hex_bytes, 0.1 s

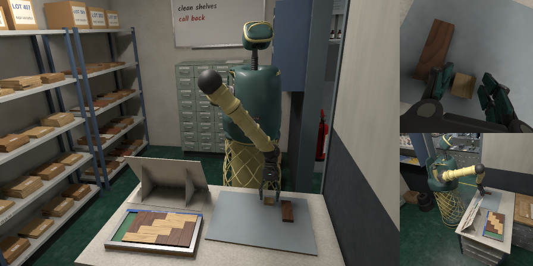R 311 809 1140, -11 91 -41, -97 0 24, 64. Base. Camera 860, -2 36 93, 100 5 0

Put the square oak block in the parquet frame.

7FD80180D8008008006E9800800800
